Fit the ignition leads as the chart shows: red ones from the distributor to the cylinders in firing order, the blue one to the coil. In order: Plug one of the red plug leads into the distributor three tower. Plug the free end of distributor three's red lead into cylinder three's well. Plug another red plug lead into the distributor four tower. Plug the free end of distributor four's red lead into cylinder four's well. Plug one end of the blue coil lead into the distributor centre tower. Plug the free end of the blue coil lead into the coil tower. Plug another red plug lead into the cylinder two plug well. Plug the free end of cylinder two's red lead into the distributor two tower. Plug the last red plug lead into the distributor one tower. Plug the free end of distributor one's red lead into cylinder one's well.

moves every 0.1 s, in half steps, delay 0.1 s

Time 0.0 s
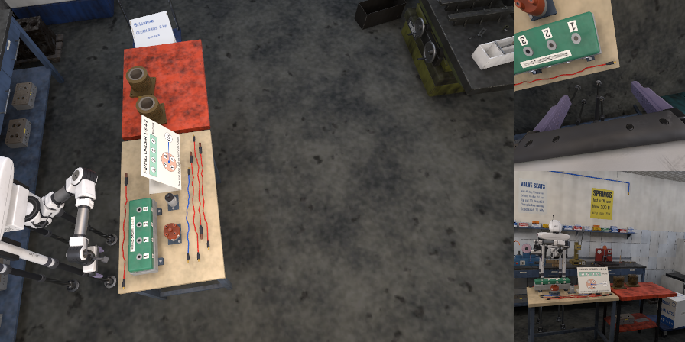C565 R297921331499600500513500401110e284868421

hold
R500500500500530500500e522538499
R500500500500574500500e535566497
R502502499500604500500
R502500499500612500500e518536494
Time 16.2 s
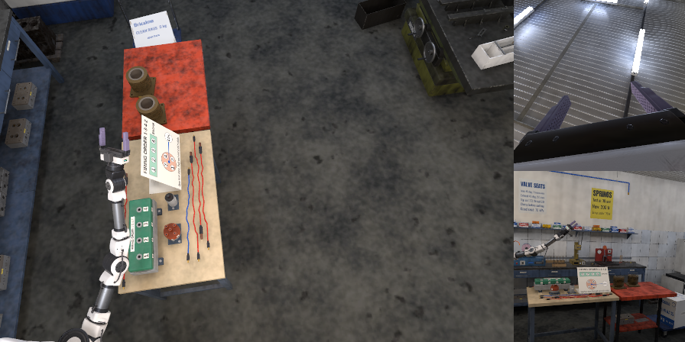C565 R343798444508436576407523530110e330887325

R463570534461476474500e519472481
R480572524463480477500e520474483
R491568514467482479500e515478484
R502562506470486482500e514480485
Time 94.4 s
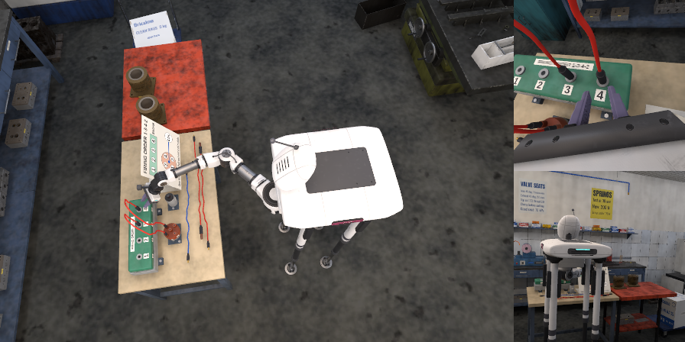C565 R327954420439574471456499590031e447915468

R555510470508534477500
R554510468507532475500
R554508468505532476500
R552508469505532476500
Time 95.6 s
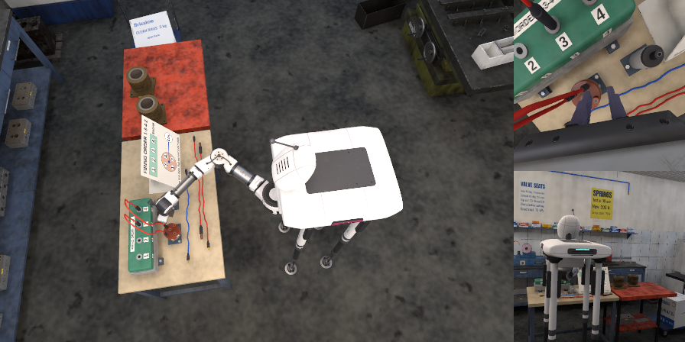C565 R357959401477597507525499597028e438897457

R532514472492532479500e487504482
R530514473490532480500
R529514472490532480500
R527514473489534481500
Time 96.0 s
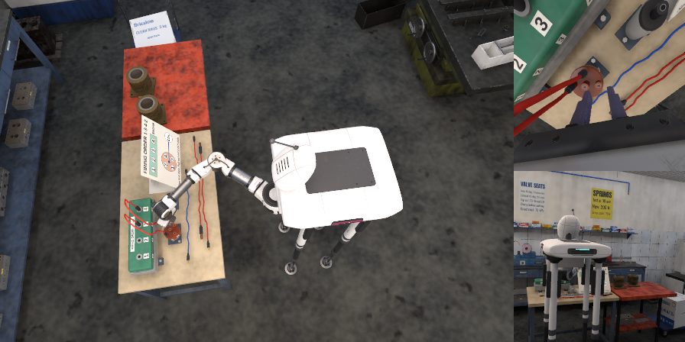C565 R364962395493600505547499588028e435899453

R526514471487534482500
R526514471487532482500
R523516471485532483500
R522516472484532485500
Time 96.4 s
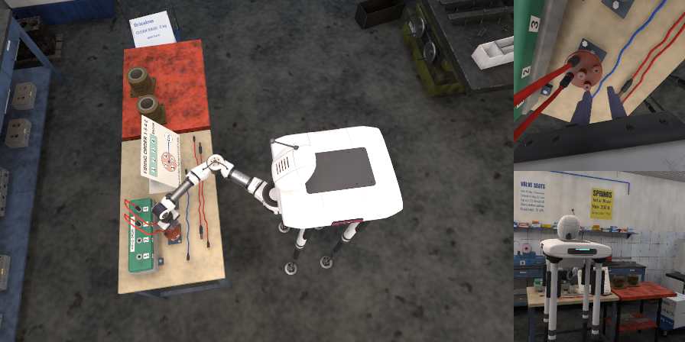C565 R370965389507600495567499574028e434903452

R520516473482532486500e507524512
R519514471482532486500e505524511
R519514471481532487500e508528514
R518514470480534490500e513528521
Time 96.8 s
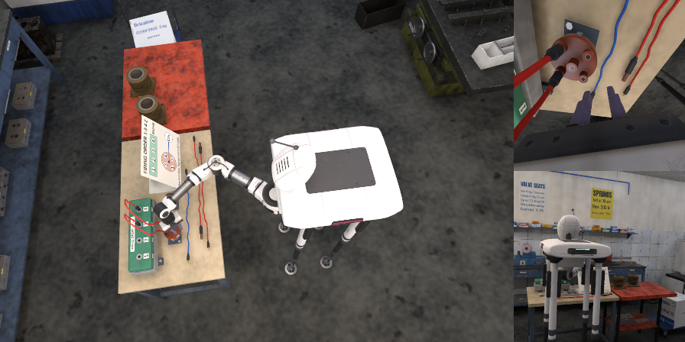C565 R374969383514597480583499556028e434909453

R519514471480534490500
R516512471480532490500
R516514471480532493500
R514514472479532495500
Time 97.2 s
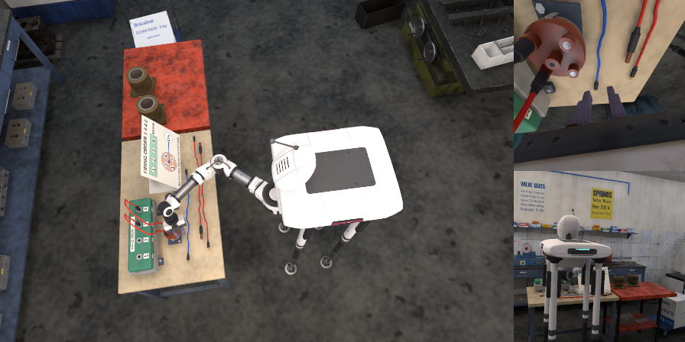C565 R377972377514592463594499534028e438915458

R514514472479534495500
R514514472478534497500
R513514471478532497500
R512514472477532499500e536534528
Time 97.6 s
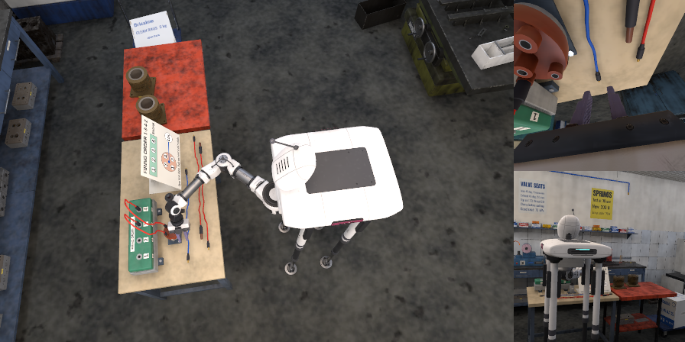C565 R380975371506584447599500511028e444923464

R510518473478534501500e533530525
R510526473478532501500
R507548472483526500500
R504566475488518501500
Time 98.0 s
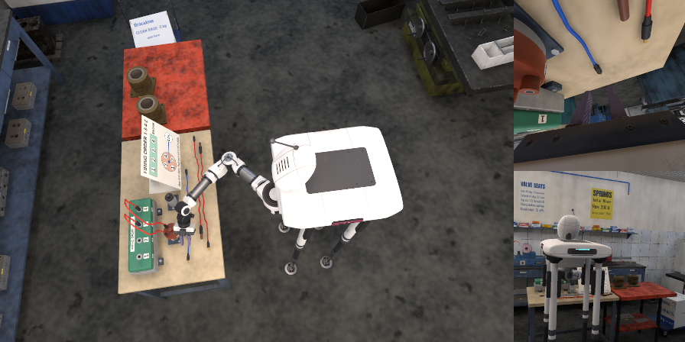C565 R383980365491575434599500487028e450931469

R501564482494508502500
R501548487
R501526494
R499510498
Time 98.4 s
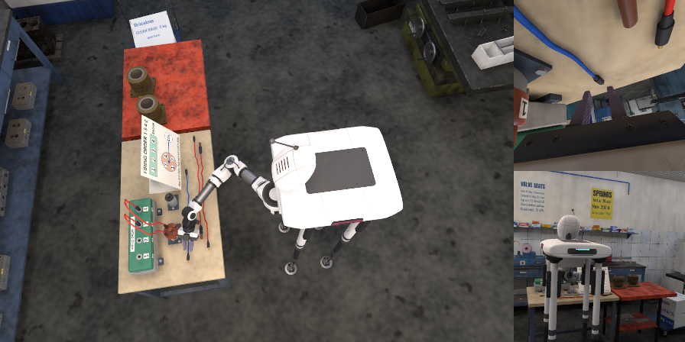C565 R383992361486571431598500479028e453940468

hold
hold
hold
R497504490504490499495e479488485
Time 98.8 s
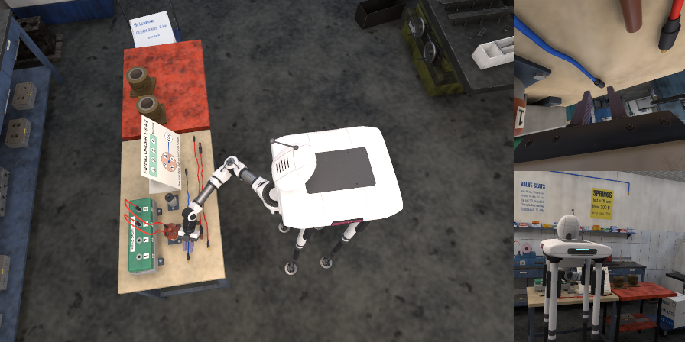C565 R383993361486571431598500479028e453941467

R496510478510478500500
R493516470514470499500
R492518469514470499505
R494520475512478499500
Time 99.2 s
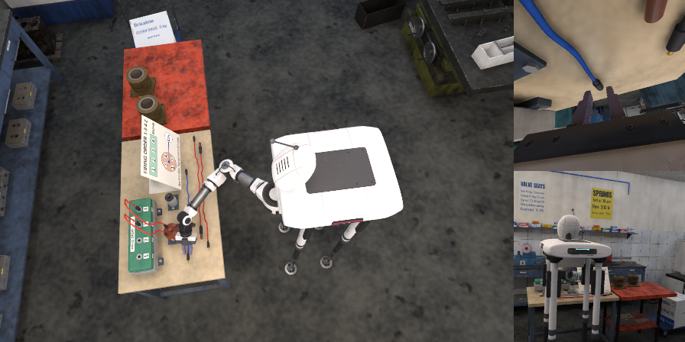C565 R382996356497576435600500495023e446939462

R498524484506486501500
R500526490503494500500
R499524496
R500514497
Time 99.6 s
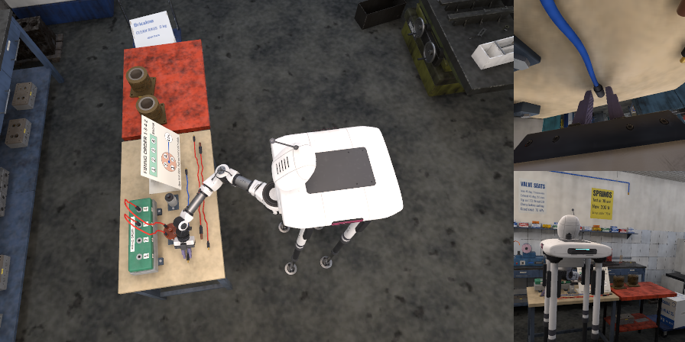C565 R381999353503579438600500504023e441940455

R500506500
R500502500500500500476
hold
hold
hold
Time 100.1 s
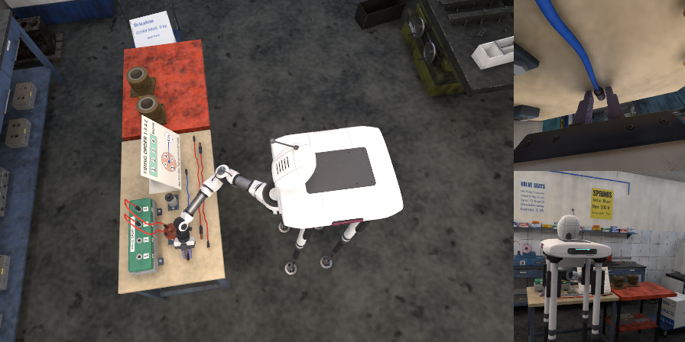C565 R381999353503579438600500504023e441941454

hold
hold
hold
hold
R502466503508492501500e484462499
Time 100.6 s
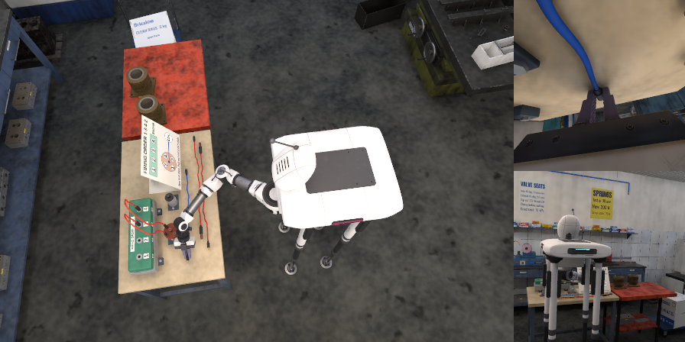C565 R381999353503579438600500504014e441941454

R503428508516484501500e472430496
R503404520521476502500
R502404533525472504500
R500414544526472506500
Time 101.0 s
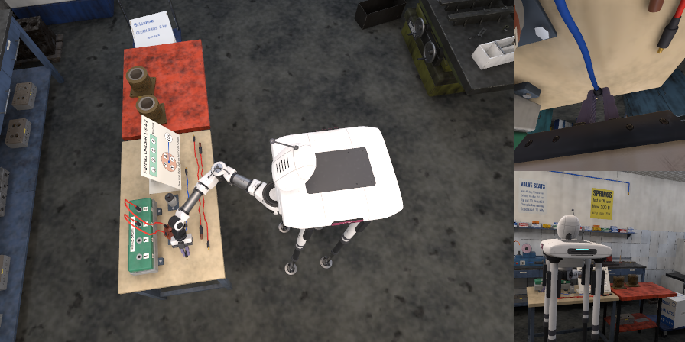C565 R382987356508585449599500517014e437929454

R500428554526472506500e492424499
R498442561526472508500e496430501
R496452560524470510500e497436500
R496462552525470511500e499448496
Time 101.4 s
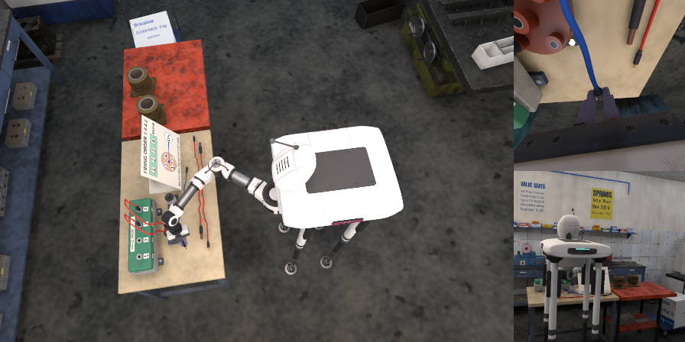C565 R382972367512594468593501536014e434913453

R494468546525472511500e497454492
R496478538524472512500e500458493
R492478533523472515500
R494486529522472516500
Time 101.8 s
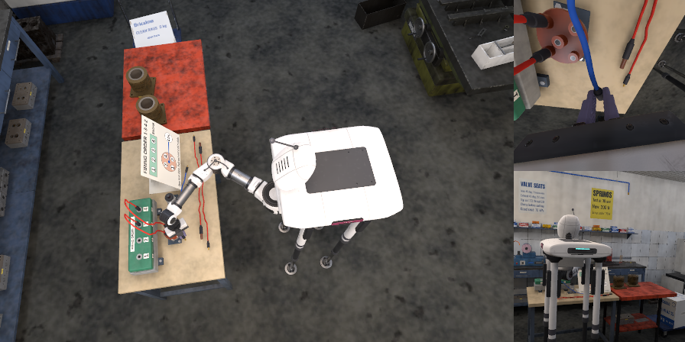C565 R381965376508599487583500555014e434903453

R492486526520472517500
R492488523521472519500
R491488521521472519500
R491490519520472520500
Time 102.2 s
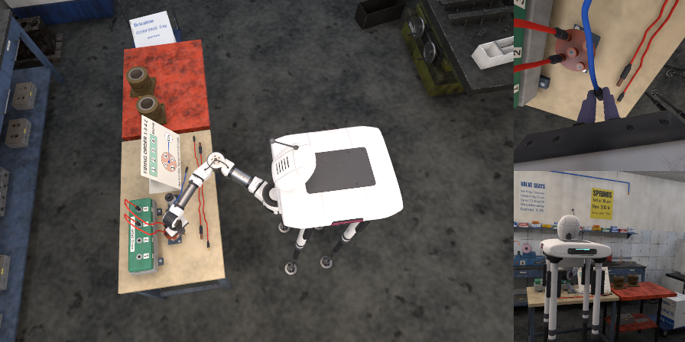C565 R379962381496600504570500571014e435896452

R491492519518472521500
R490492517515472521500e513472508
R491492514514472522500e514472509
R489494513512472523500e515476511
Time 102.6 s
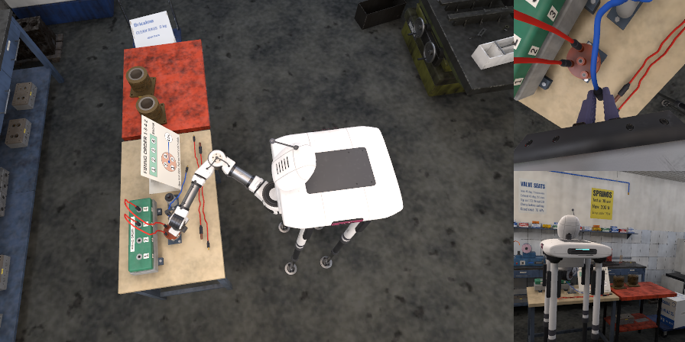C565 R377960385479597514554500584014e437891452

R490494510512472526500
R489494508512472526500
R489492508510472525500
R490492507508472524500
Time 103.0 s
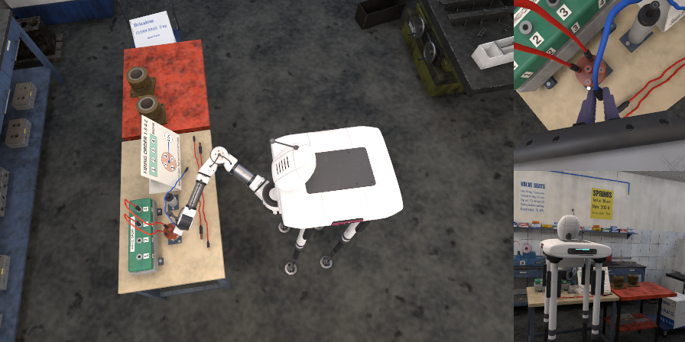C565 R375959387459590516536500593014e440887455

R490492507507472527500
R489492505506472528500e525490524
R489492505503472528500
R489492505502472526500
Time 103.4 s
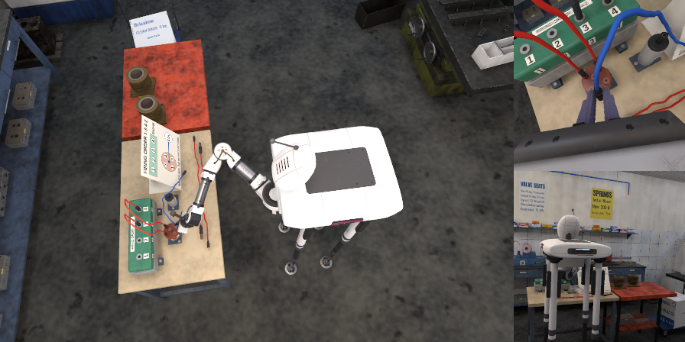C565 R372957388440579510516500599014e445885460

R491492504500474527500
R485496503500474527500
R474502502499474526500
R450518497499480518500e499538513
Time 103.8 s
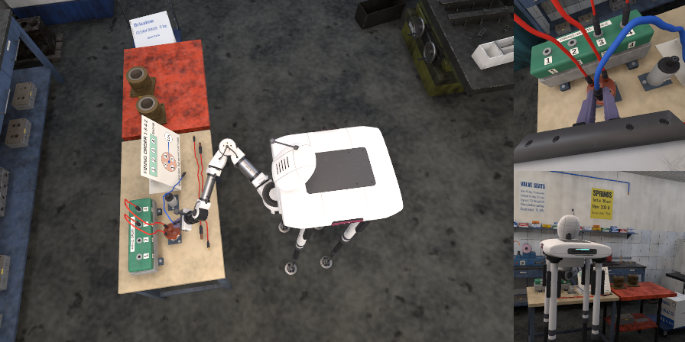C565 R370956389425566497496500600014e451888467

R435536493498490511500e477540492
R450542492
R476536498
R494520502
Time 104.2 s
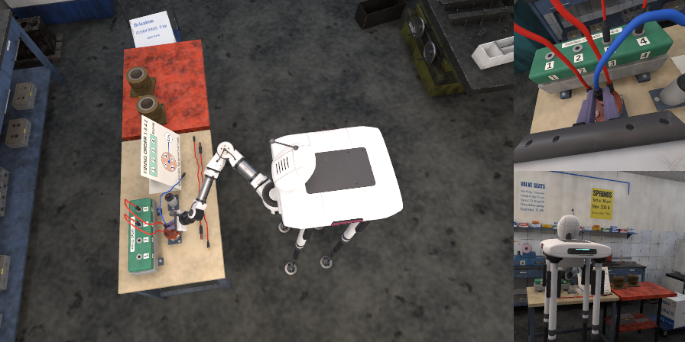C565 R359963388421561491489500599014e448896467

hold
hold
hold
hold
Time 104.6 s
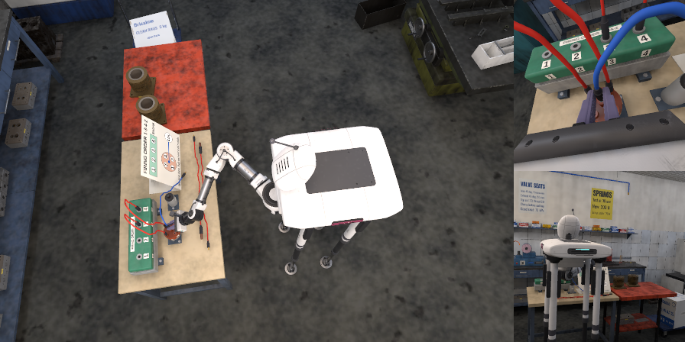C565 R359964388421561491489500599014e448898467

R499500498
R498504497
R498510494
R499512496
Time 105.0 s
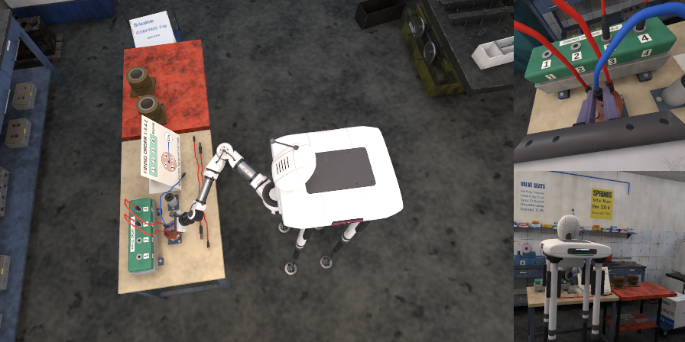C565 R359965388421561491489500599014e447898467

R499512498
R500510500
R501512502
R501512502
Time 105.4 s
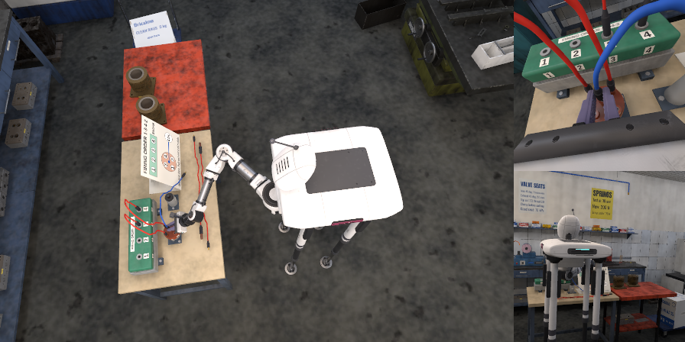C565 R358967387421561491489500599014e446901467

R500512500
R500512500
R500514500e495502494
R500516500
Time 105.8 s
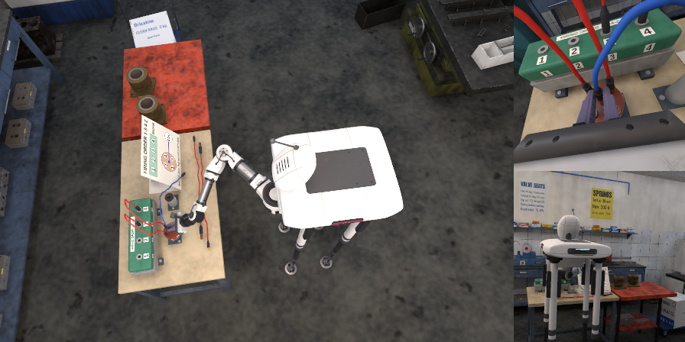C565 R358969388421560491489500599014e446903467

R500518500
R499522498
R499524498
R499522498
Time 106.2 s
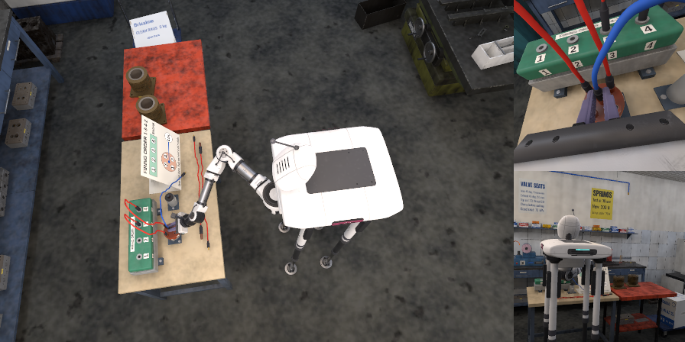C565 R358971387420560491489500599014e446904467

R500522500
hold
R500524500501500494500
hold
R500522500501500494514
R500516500501500494509
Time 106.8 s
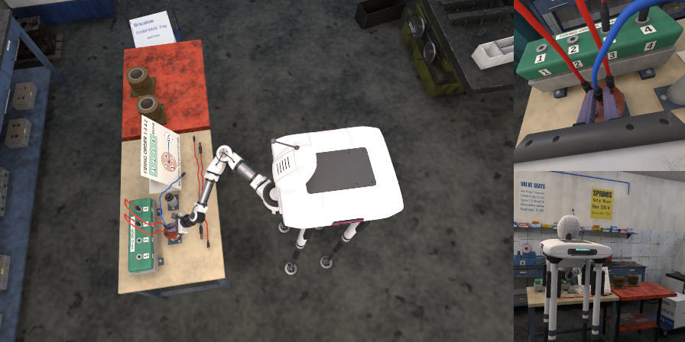C565 R358971387420559491489499599014e446905467

R500506500
R500502500
hold
R502496499
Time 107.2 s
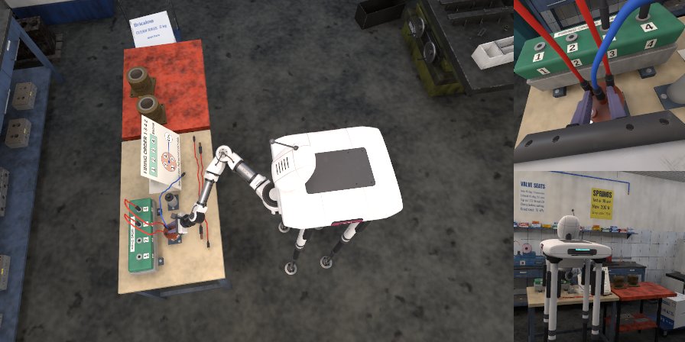C565 R358972387421560491489499599023e446904467

hold
hold
hold
R506496501
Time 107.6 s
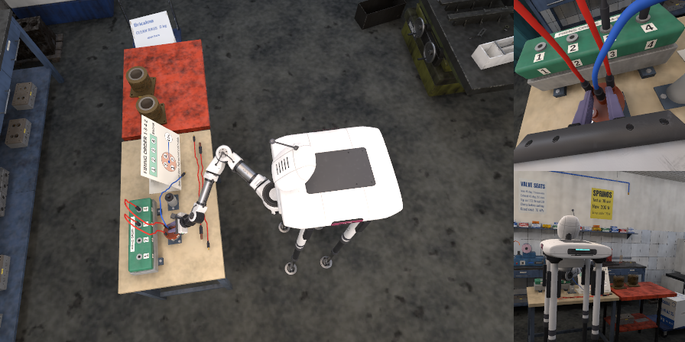C565 R358971387421561492489499599023e446904466

R528478504499500498500e514472509
R551458515500498497503
R551454539505496489500
R538466562508492477500
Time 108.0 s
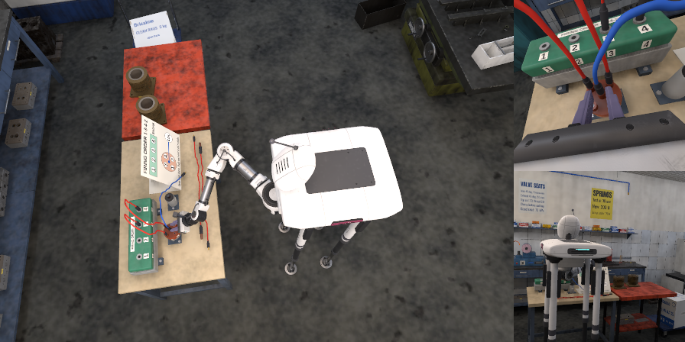C565 R364967389422561491488500599023e449898469

R510484575510488470500e549430516
R486498579512486469500e534464512
R476506579514486468500e519496513
R477506581515486469500e510512510
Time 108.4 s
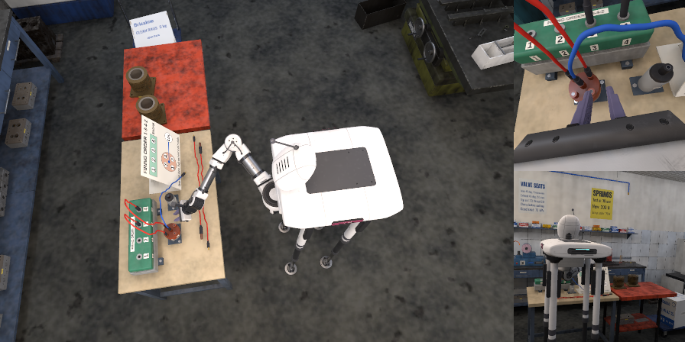C565 R367963403435576491481495598026e459885473

R482508580518486470500e500510503
R483508582519484471500e495500496
R486508579519484471500e490498493
R490510581520484473500e486500491
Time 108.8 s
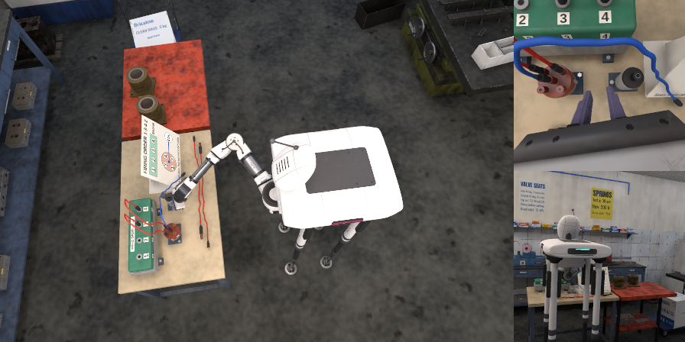C565 R363964421455589496469488594026e460887474

R493512582521482475500e485502489
R496514582522482476500e481504487
R499514583525484477500e481504487
R501516583525484477500e481506487
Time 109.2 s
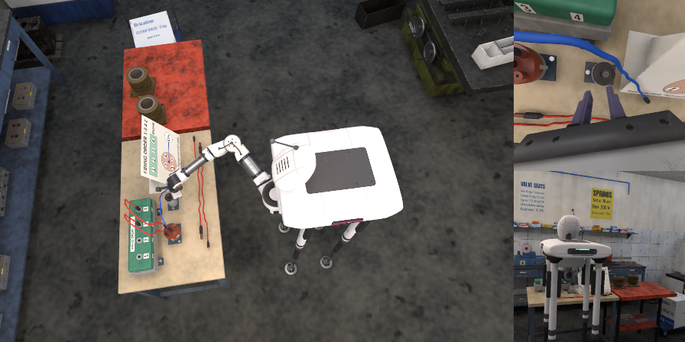C565 R362966438472596506455482588026e457887472

R505516585526482478500e483504487
R507516584525482480500e485504489
R507516584526482481500e485504489
R507518584526482481500e485506489
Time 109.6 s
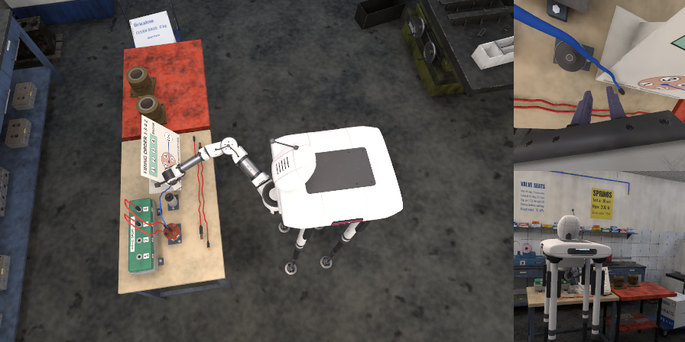C565 R363970456487597521441475577026e453888470

R507526584527482483500e486510491
R507534581527482486500
R506554562521486487500
R504570539512492493500
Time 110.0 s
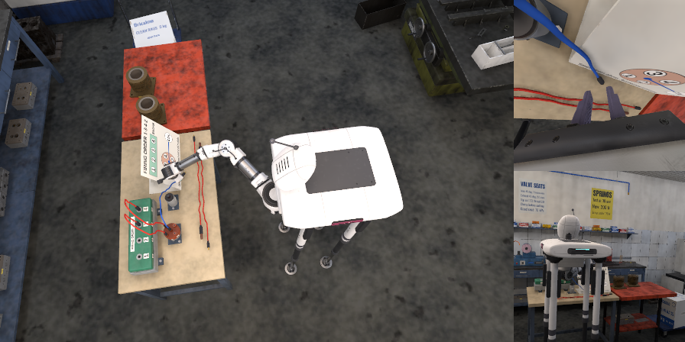C565 R364975474495592538429470563026e451891468

R501566519506496498500
R500546510e490522497
R500522503
R500506500
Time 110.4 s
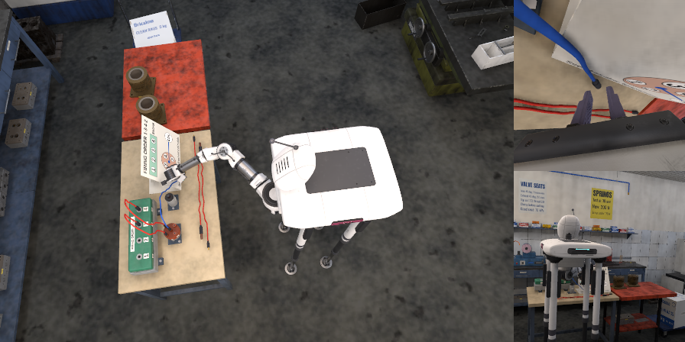C565 R364987480497590543425470559026e448898468

hold
hold
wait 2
R508518514500500500503
R516536525
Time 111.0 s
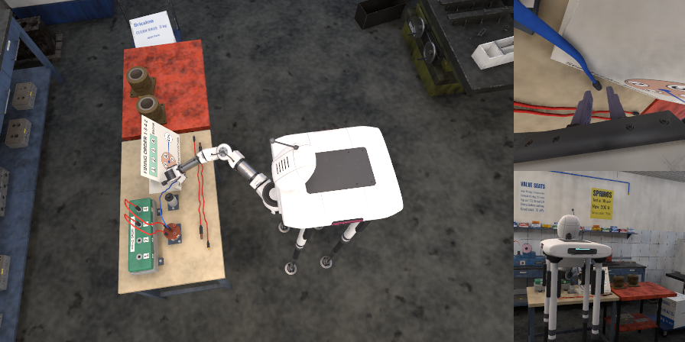C565 R364988480497590543425469559026e448899468

R512540523498500501500
R500534510
R492526503500500500496
R492524499
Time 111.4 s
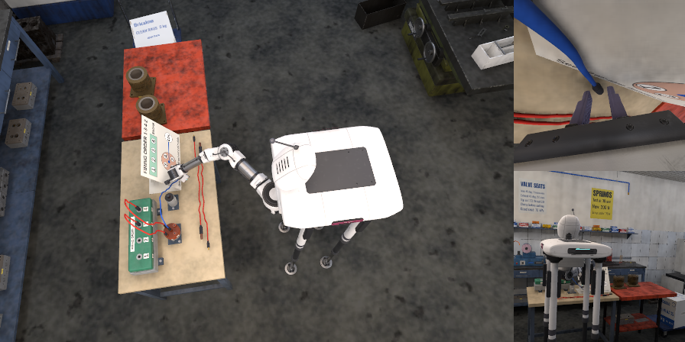C565 R366996484496590542425469559029e449903470

hold
R497504500500500500506
R499504498500500500515
R500502500500500500475
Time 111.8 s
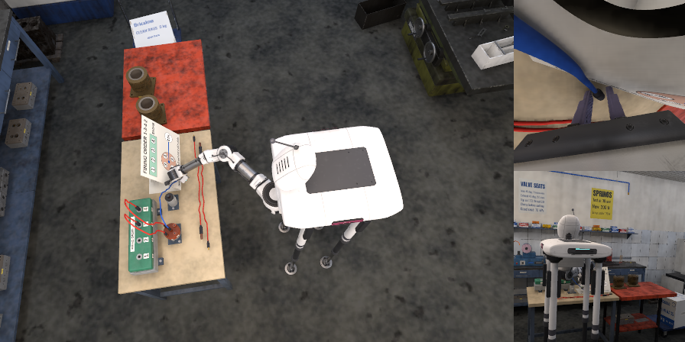C565 R365998484497590543425469559025e448906469

R500500500
hold
hold
hold
